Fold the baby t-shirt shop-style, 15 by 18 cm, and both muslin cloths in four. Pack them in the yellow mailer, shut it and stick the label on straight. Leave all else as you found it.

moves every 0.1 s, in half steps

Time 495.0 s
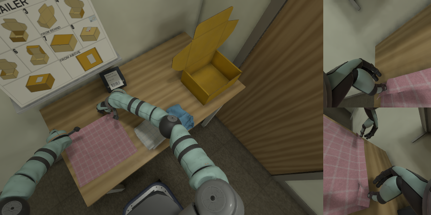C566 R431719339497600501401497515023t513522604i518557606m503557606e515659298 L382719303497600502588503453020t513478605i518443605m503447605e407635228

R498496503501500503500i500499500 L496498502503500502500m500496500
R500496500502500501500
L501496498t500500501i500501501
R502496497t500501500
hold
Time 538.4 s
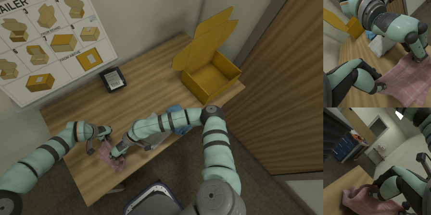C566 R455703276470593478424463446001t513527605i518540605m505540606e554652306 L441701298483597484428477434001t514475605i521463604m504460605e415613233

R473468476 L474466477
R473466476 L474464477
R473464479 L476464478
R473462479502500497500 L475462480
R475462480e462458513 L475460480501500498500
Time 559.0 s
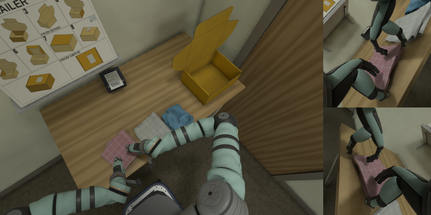C566 R476720286499600500403499523048t512509604i518570605m504570605e568656300 L460720266499600502538502408049t512492604i517430605m503430606e404648222

R499524494 L502524497498500499500
R501520496 L499518497
R499512497 L499512497
R499504497 L499506497
Le502496504
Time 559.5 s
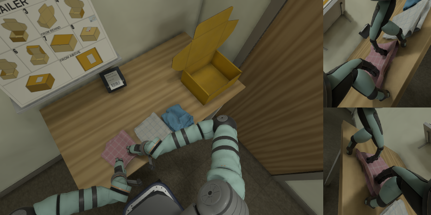C566 R476725286498600500403498523049t512509604i518570605m504570605e568659299 L460725266499600501538501408049t512492604i517430605m503430605e405651221

hold
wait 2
R499498497
R499500497 L499500497
R499502497
R499504497 Lm501499500
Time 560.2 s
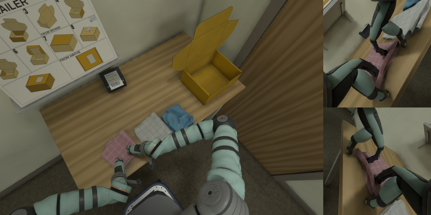C566 R476725286498600500403498523049t512509604i518570605m504570605e568660299 L460725266499600501538501408049t512492604i517430605m503430605e405651222

hold
Li501500500
Ri500501500m500501500
L501500498
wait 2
Rt500503500i500498500m500498501 Lt500497500i500503500m500502500
Rt500506500i500495500m500495500 Lt500495500i500505500m500505500
Lt500495500i500505500
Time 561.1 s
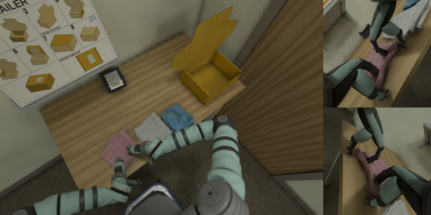C566 R476725286497600501403497523046t513510604i517569605m503569605e568660298 L460725266499600501539502408047t513490604i518431605m504431605e405651222

Rt500505500i500495500m500495500 L499500497t500495500i500505500m500505500
R501502498t500504500i500495500m500495500 Lt500496500i500505500m499505500
Rt500504500i500495500 Lt500496500i500505500
Ri500495500m500495500 Lt500496500i500505500m500505500
Rt500504500i500495500 Lt500496500i499505500m500505500
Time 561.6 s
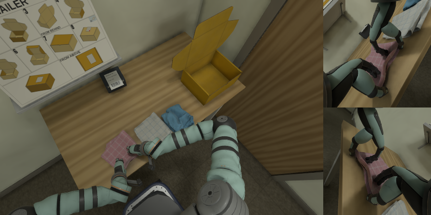C566 R476725285497600500403497522035t513517604i518565605m503564605e568660299 L460725266499600501538502408036t513484604i518435605m503436605e405651222

Ri500495500m500495500 Lt500496500i499505500
Rt500504500i500494500m500495500 Lt500496500i499506500m500505500
Rt500504500m500495500 Lt500496500i500506500m500505500
Ri500494500m500495500 Lt500496500i500507500m500505500
R503502499t500504500i499493499m500495500 Lt500496500i500507500m500505500
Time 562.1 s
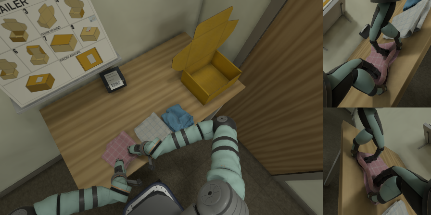C566 R475725285497600500403497522028t513521604i518562606m503560605e568660299 L460725266499600502538502408027t513479605i518439606m504440605e405651222

Rt500504500i499492499m500495500 Lt500496500i500508499m500505500
Rt500504500i499492499m500495500 L501500496t500496500i500509499m500505500
Rt500504500m500495500 Lt500496500i499504499m500506500
Rt500504500i500494500m500495500 Lt500496500m500506500
Rt500504500i500494500m500494500 Lt500496500m500506500
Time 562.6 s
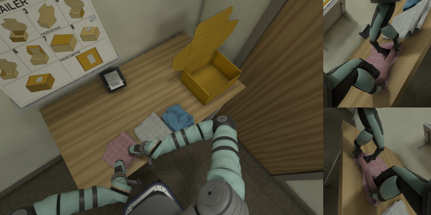C566 R475725285497600500403497522016t513527605i518556606m504555606e568660299 L460725266499600501538502408015t513473605i518446605m504445606e405651222

Rt500504500i500494500m500494500 Lt500496500m499501499
Rt500504500i500492499m500494499 Lt500495500
Rt500504500i499492499m500494499 Lt500495500
Rt500505500m500494499 Lt499495500
Ri499497499m500495500 Lt499495500
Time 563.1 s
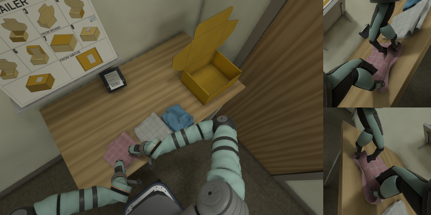C566 R475725285497600500403497522005t513532605i518552607m504547605e568660299 L461725266499600501538501408009t513467605i518445605m503446605e405651222

R504502501t500505500m500495500 Lt499494500
Rt500506500m500495500 Lt500494499
Rt500506499 Lt500494499i500501500
Rt500507499i500497499m500498499 L497502498t500492497i500506499m500503500
Rt500510496i500493498m500495497 Lt501487494i500510497m501505498
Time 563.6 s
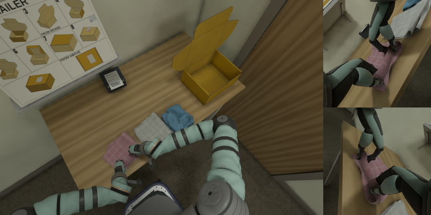C566 R476725285498600500403498522001t513534606i518551606m504546607e568660299 L460725266499600501538501408004t513462605i518445606m503446605e405651222

Rt501516493i500489496m500493496 L499500497t501484492i499512496m501506498
Rt501521492i499486495m500490496
hold
L498502496t501487494
hold
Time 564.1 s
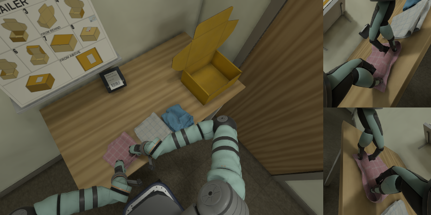C566 R476725285498600500403498523000t513535606i518547605m502546606e568660299 L461725266499600501538502408000t514460603i517447605m504447605e405651222

hold
Ri499488496
R500502500
Rm502490496
Rt502521492i500488495
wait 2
L498500496
hold
R501502498
hold
L499502497
R501500498
Li500509497
R500502500
L498500496
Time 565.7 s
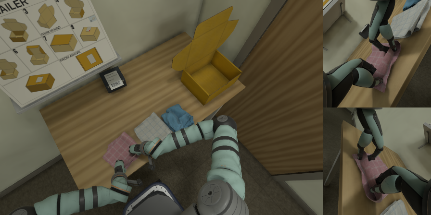C566 R476725285498600500403498523000t513535606i518547606m504545607e568660299 L460725266499600501538501408000t514460603i518448605m504447605e405651221

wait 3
L499502497
hold
hold
R501496498502502501500 L499496494502500501500
R504490498502504504500 L500490493506498502500
R505486496501504506500 L500484493508498503500
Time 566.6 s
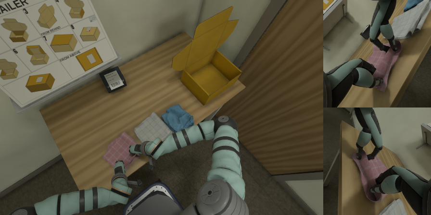C566 R476724285496600501403496524000t514535606i518547605m504546607e569660298 L461724266498600504539504408000t514460603i518448605m504447605e405651221

R505484496501502506500 L500482493506498502500
hold
R501494498502500501500
hold
R499498497
hold
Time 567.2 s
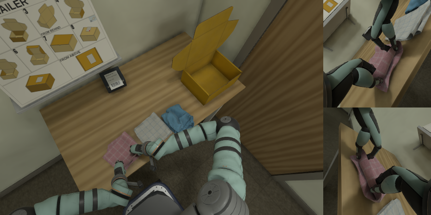C566 R477722285494600502403493525000t514535606i518547605m504546607e571660298 L461722265498600506540506408000t514460603i518448605m504447605e405651221

R502496497t500513495i499494497m500495496 L501496496502500501500t500495497i500506498m500502499
R503496495502502501500t499497498i500504499m499505498 L503494492t499509501i500499500m500497500
R506494495501502503500t499486499i500511500m499513499 L504494491503498502500t499519501i500494500m500494500
R507492493501502503500t499483499i500512500m500513499 L504492488t499521501i500493501m499493501
R506492492501502503500m500510500 L505492489504498501500t499516501
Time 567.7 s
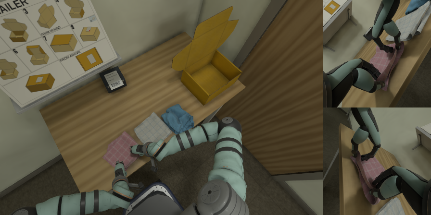C566 R478721285492600502404492526016t513526605i518555605m503555606e573660297 L461721264496600507540508409018t513473604i518443605m504443605e405652221

R506492492502502504500t500493499i500504500 L504494491t500507500
R506494492t500498500m500501500 L504494491502498501500t500502500
L503494492
R501496496 L501496496502500501500
hold
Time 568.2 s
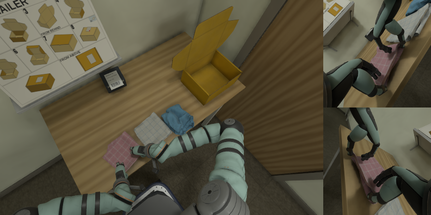C566 R479721284490599503404490527027t513519605i518559605m503559605e574660296 L462721263495599509541510410027t513480604i518441606m503441605e406654221

Lm500501500
hold
R501496498t500498500i500502500m500503500 L499496497t500503500i500497500m500498500
R501486498t500492500i500508500m500508500 L498486499t500508500i500492500m500492500
R498474499t500486500i500513500m500513500 L497474501498498499500t500514500i500487500m500486500e495480507
R493466503498502499500t500488500m500511500 L495466504497498498500
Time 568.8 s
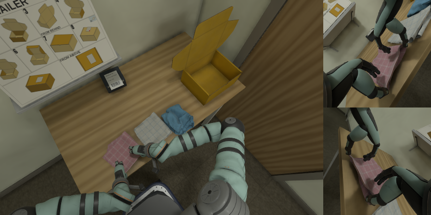C566 R479717284491600503404490527045t513511605i518568605m503568605e575659296 L462717263496600509542510410045t513489605i518432606m503432605e405652221

R492464504498502496500i500507500 L492462509495498497500
R488474506498502496500 L488474514495498497500t500503500
R484488509498502496500 L486488517497498498500
R481496513499502494500 L482496522497496498500
R477498518499502494500 L479496527497496498500
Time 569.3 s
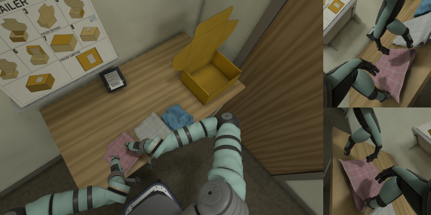C566 R475713287495600501404494529054t513506605i518573605m503573605e570656300 L459713267498600505544505410054t513494604i518428606m503427605e403647221

R474496523498504496500 L474496533496498499500
R470496525499504497500 L473498535496498499500e494484501
R474496523499502497500 L478498531497498498500e496486502
R481496516 L482496522
R490496508501500498500 L490496510
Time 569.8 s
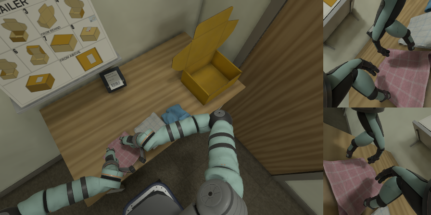C566 R468713293498600500405498531054t513506605i518573605m503573605e563655303 L452713276499600501546501411054t513494605i518428606m503427605e401643221

L496496502
hold
hold
R503502492 L504502491500498500500
R507508490 L507506486
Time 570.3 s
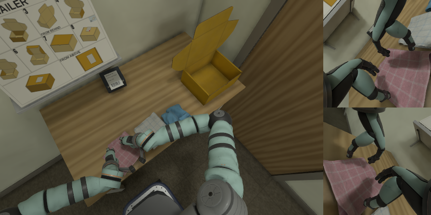C566 R469714293498600500405498531054t513506605i518573605m503573605e562655303 L452714276499600501547501412054t513494605i518428606m503427605e401644221

R509512487500498500500 L511512481500498500500
R511516484 L514518480500496500500
R511520484501496498500 L513520482
R510522485 L510522482501496498500
R508524489 L507524486
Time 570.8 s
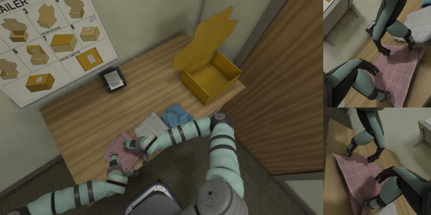C566 R472720289499600500404499529054t513506605i518573605m503573605e564659300 L456720272500600501549501413054t513494605i518428606m503427605e403649221

R503524492 L505524489
R502522494 L503520492
R502514497 L502514494
R501506498 L501506496
L499500497
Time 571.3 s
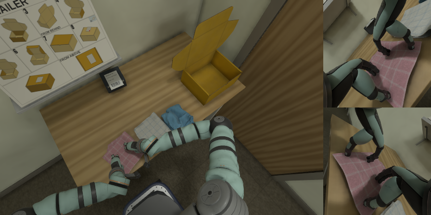C566 R472724289499600500404499529054t513506605i518573605m503573605e565662299 L456724271500600501549501413054t513494605i518428606m503427605e405653220

Le504494505
hold
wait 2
R499498497 L499498497
R499500497 L499500497
R499502497
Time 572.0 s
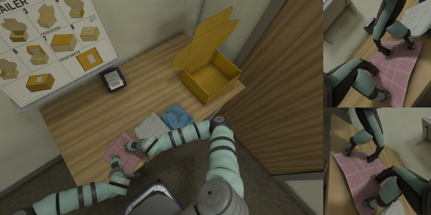C566 R472725289499600500404499529054t513506605i518573605m503573605e565662299 L456725271500600501549501413054t513494605i518428606m503427605e405652221

R499502497
L499500497
hold
R499502497
Rm500501500 L499500497m501500500
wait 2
Rt500505500i500495500m500495500 Lt500495500i500504500m500505500
hold
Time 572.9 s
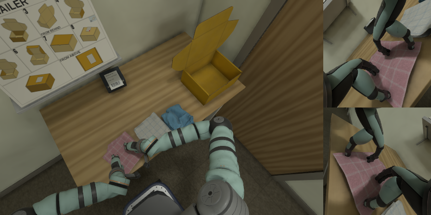C566 R472725289499600500404499529054t512506605i518572605m503572605e565662299 L456725270500600501549501413053t513494604i518428606m504428605e405652221

Ri500495500 Li500504500
Rt501505500i500495500m500495500 L500502500t500495500i500505500m500505500
Ri500495500m500495500 Lt500495500i500505500m500505500
Rt501505500i500495500m500495500 L499500497i500505500m500505500
Rt501505500i500495500m500495500 Lt500495500i500506500m500505500
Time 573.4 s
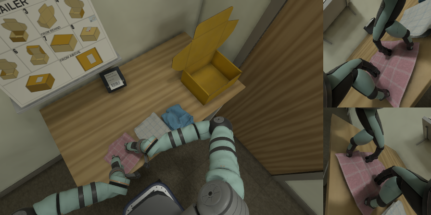C566 R472725289499600500404499529045t512508604i518566605m503566605e565662299 L456725270500600501549501413043t513490604i518435606m504434605e405652221

Ri500495500m500495500 Lt500495500i500506500m500505500
R501500498t500505500i500495500m500495500 Li500506500m500505500
Rt500505500i500494500m500495500 Lt500495500i500506500m500505500
R501502498t500505500i500494500m500495500 Lt500495500i500507500m500505500
Rt500505500i500494500m500495500 Lt500495500i500507500m500505500
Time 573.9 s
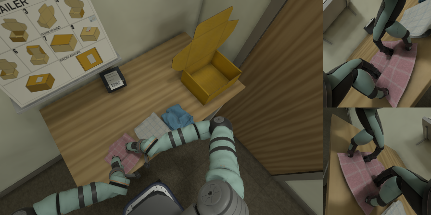C566 R472725289499600500404499529035t512512604i518560606m503560605e565662298 L456725271500600501549501413033t513487605i518442606m504440605e405652221

Rt500505500i500494500m500495500 Lt500495500i500508499m500505500
Rt501506500i500493500m500495500 Lt500494500i499509499m500506500
Ri500492499m500495500 Lt500494500i499509499m500506500
Rt501506500i499491499m500495500 Lt500494500m500506500
Rt500506500i499491499m500495500 Lt500493500i500508499m500506500
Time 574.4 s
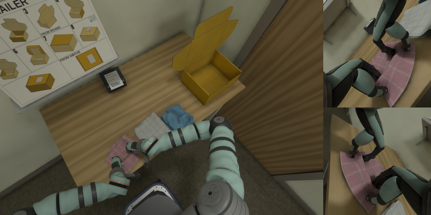C566 R472725289499600500404499529024t512516605i518553606m504553605e565662298 L456725271500600502549501413022t513483605i518449606m504447606e405652221

Rt500506500i499493499m500495500 L498502496t500493499i500508499m500506499
Rt500507500i500493500m500494500 Lt500492499i500508499m500507499
Rt500507500i500493500m500494500 Lt500492499i499508498m500507499
Rt500508499i500492499m500494499 L499502497t500497500i499503499
R501502498t500509499i500490497m500493499 Lm499507499
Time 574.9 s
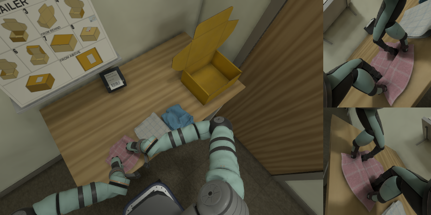C566 R472725289499600500404499529013t512521605i518547607m504547606e565662299 L456724271500600502549501413013t513480605i518455606m504453606e405652221

Rt500509499m500493499 L498502496t500491498i499507498m500504498
Rt500503499i499496499m500494499 Lt501484496i499512496m500505497
Rt500507499i499497499m500497499 Lt502478494i499515494m501507496
R503502499t501513496i499492497m500495497 L498500496
Rt502519494i499489495m500493496
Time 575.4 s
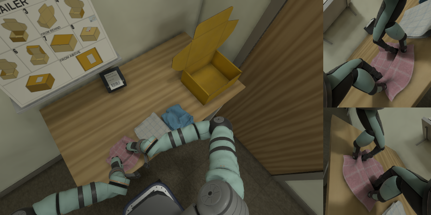C566 R472725288499600500404498529006t513524605i518542605m503544607e565662299 L456724271500600502549501413006t515476605i521459605m504455605e405652221

Rt502520494i498488495m500492496 L499502497t499481494m500506497
Rt501519494 Lm500506497
Lt499480494
Rt500520493m501494497 Li494511495
Lm500507497
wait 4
R501500498
hold
R501502498
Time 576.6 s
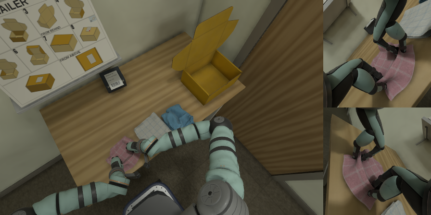C566 R472725289499600500404499529002t515525605i522539605m503541605e565662299 L456724271500600501549501413006t515476605i521459605m504456605e405652221

hold
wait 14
R500492500 L499492497
R500480500 L498482496499500502500
R500468500 L497470498i495512494
R500458500 L498458499t499480493
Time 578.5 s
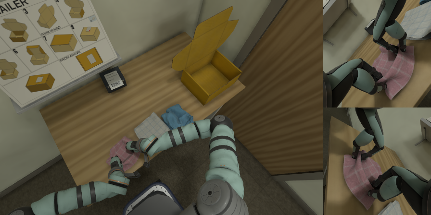C566 R472722289499600500404499529002t515526605i522539605m503541605e565660300 L456722271500600501549501413005t515476605i521459605m504457605e404650221

R499454502 L498454499
R497454501500502500500 L497456501i497513494
R498454503 L496456502500502500500
R499456504500502500500 L496458502500504500500e492466504
R498456506500504500500 L495458507500504500500t500481494
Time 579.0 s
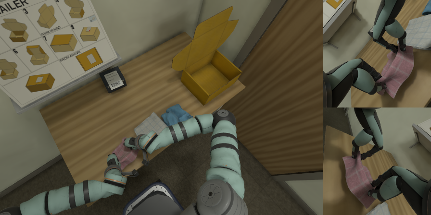C566 R472710290499600500405498530002t515526605i522539605m503541605e565653302 L455710272499600501549501413005t514475605i517458605m504457605e402643222

R497458508501504498500 L495456507500504500500
R495458507499504497500 L494456508500504500500i499514494
R496456509498504499500 L493456510500504500500
R495456511500504500500 L492458511498504499500
R495458511500504500500 L493458514498504499500
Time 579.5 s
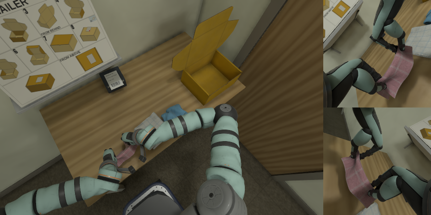C566 R471698293499600500406499535002t515526605i522539605m503541605e564646305 L454698275500600500545500411004t514475605i517459605m504458605e399635222

R496458512500504500500 L491458516500504500500
R496460512501504498500 L491458516500504500500
R496466509 L492466511500504500500
R495476507500502500500 L494474508
R498486503
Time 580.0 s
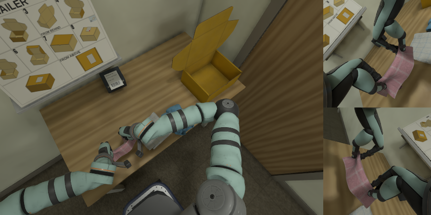C566 R469689297500600500407500538002t514526605i522539605m503541605e563640307 L452689279500600500542500409004t514475605i517459605m504458605e398628222

L498494499
hold
hold
hold
hold
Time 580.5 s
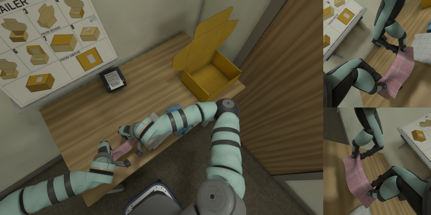C566 R469689297500600500407500538002t514526605i522539605m503541605e563640307 L452688280500600500542500409004t514475605i517459605m504458605e398628222

hold
hold
hold
hold
hold
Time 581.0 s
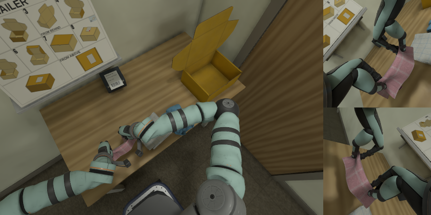C566 R469689297500600500407500538002t514526605i522539605m503541605e563640307 L452688280500600500542500409004t514475605i517459605m504458605e398628222

hold
hold
R497490505501498498500 L497490505
R491480516501496498500 L494482513500496500500
R485472529500494500500 L490472522500494500500
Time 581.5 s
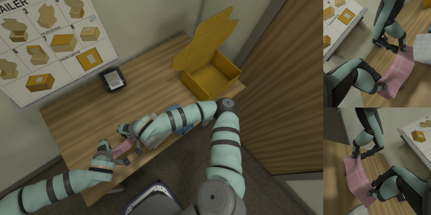C566 R469687298500600500407500537002t514526605i522539605m503541605e562638307 L451687281500600500542500409004t514475605i517459605m504458605e398627222

R480466535500492500500 L487464530500492500500
R479462537500492500500 L486462531500492500500
R481462538500492500500 L487462532500492500500
R480462540502492501500 L487462532500492500500
R478462538502492501500 L486464531502492501500
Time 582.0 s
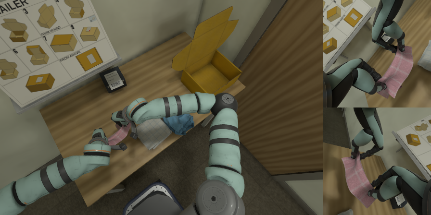C566 R463678310500600500404500529002t514526605i522539605m503541605e559633309 L447678291500600499550499413004t514475605i517459605m504458605e401622224

R479462537500490500500 L486462531503492499500
R479462537501490498500 L486462531500492500500
R479462537503492499500 L486462531500492500500
R481464538502492501500 L486464531502492501500
R485470529500494500500 L490470525502494501500
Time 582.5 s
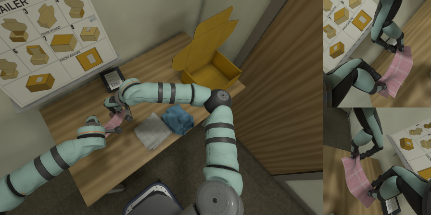C566 R457668321500600500402500521002t515526605i522539605m503541605e552629310 L443668301500600499556500417004t514475605i517459605m504458605e405617227

R489478519500496500500 L493478517501496498500
R493486510 L495486507
L498494499502498501500
hold
L501496496
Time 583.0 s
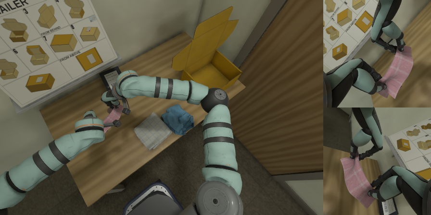C566 R455666324500600500402500519002t515526605i522539605m503541605e550629311 L442666303500600500558500419004t514475605i517459605m504458605e406616228

hold
B500498499
B502492496
B503483492
B505474487
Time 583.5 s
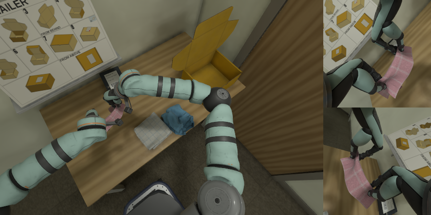C566 R458665326501600500402501521002t515526605i522539605m503541605e554629313 L445665306500600500557500418004t514475605i517459605m504458605e409616232

B506466483
B508458479
B509451475
B509445472
B510440470
